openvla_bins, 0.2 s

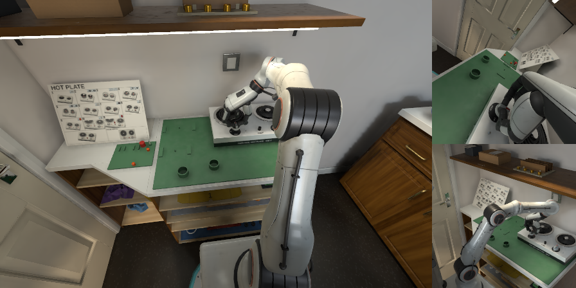R 93 -86 807, 0 70 71, -99 9 -9, 0, tips 24 50 154, 27 76 156, 9 64 89, -15 60 79, -31 60 72. Base. Head -7 46. Camera 631, 0 -70 -72

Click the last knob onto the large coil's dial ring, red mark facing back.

127 130 130 125 129 137 0 128 128 128 128 128 128 128 128 128 128 128 128 128 128 128 128 128 128 128 128
